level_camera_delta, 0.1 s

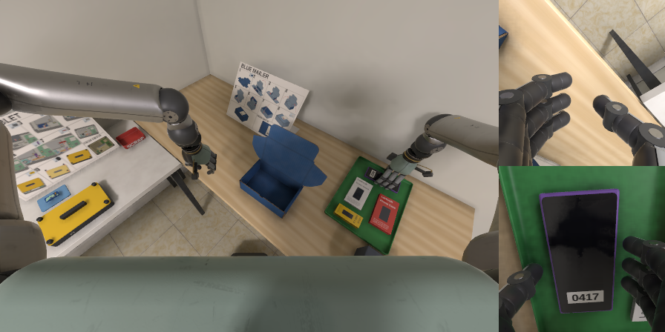R 628 670 386, -1 100 -2, -61 -2 -79, 81, tips 0 -50 145, 23 48 147, 0 49 146, -23 49 146. L -179 542 360, -2 99 17, -100 -1 -3, 22, tips 0 21 145, 23 -19 147, 0 -19 147, -23 -19 147. Base. Head 0 56. Camera 697, 0 83 56, 100 0 0

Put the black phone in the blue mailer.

R500508501500500500499t500500500i500500500m500500500r500500500 L500500500500500500501t500500500i500500500m500500500r500500500 B500500500
